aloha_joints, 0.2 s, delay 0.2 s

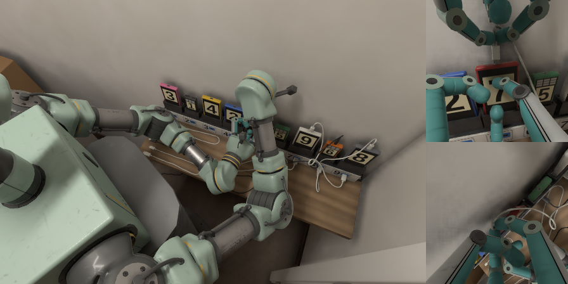R joints 54 8 -42 101 82 -131 -107, 584 -9 1038, 46 22 -86, -75 -43 -50, 12, tips 0 28 98, 7 0 140, -8 1 140. L joints 46 0 -92 85 6 -134 -101, 561 -13 970, 95 31 1, 28 -87 42, 10, tips 0 0 146, 16 -10 108, -17 -10 109. Torso joints 448. Base. Camera 169 -296 1705, 28 39 -88, 75 -66 -5
[0.795, 0.007, -1.606, 1.485, 0.106, -2.332, -1.756, 0.07, 0.000, 0.000, 0.146, 0.016, -0.010, 0.108, -0.017, -0.010, 0.109, 0.949, 0.142, -0.739, 1.758, 1.432, -2.293, -1.871, 0.09, 0.000, 0.028, 0.098, 0.007, 0.000, 0.140, -0.008, 0.001, 0.140, 0.448, 0.000, 0.000, 0.000]

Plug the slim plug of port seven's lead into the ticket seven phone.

[0.800, 0.011, -1.606, 1.481, 0.108, -2.324, -1.755, 0.10, 0.000, 0.006, 0.150, 0.016, -0.010, 0.109, -0.017, -0.010, 0.108, 0.956, 0.142, -0.738, 1.755, 1.439, -2.296, -1.868, 0.00, 0.000, 0.028, 0.100, -0.004, -0.001, 0.135, 0.004, 0.000, 0.134, 0.448, 0.000, 0.000, 0.000]
